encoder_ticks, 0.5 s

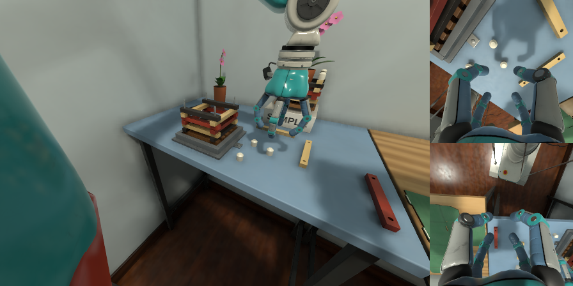R joints 110 38 -94 125 101 -66 44, 301 -59 164, 1 0 -100, 50 86 1, 44, tips 0 -28 123, 28 0 123, 0 29 123, -28 0 123. L joints 102 47 -110 99 -76 59 76, 464 178 89, 0 1 -100, 98 20 0, 59, tips 0 36 123, 36 0 123, 0 -36 123, -36 0 123. Torso joints 432. Base. Head 45 33. Camera 140 63 244, 59 59 -54, 71 -71 0
3301,2481,984,3465,3203,1297,2551,44,0,-28,123,28,0,123,0,29,123,-28,0,123,3207,2585,794,3177,1186,2714,2909,59,0,36,123,36,0,123,0,-36,123,-36,0,123,432,0,0,2048,2560,2423

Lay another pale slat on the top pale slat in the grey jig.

3301,2481,983,3464,3203,1297,2551,44,0,-28,123,29,0,123,0,29,123,-29,0,123,3126,2407,876,2884,1202,2787,2370,59,0,35,123,36,0,123,0,-36,122,-36,0,123,432,0,0,2048,2560,2423
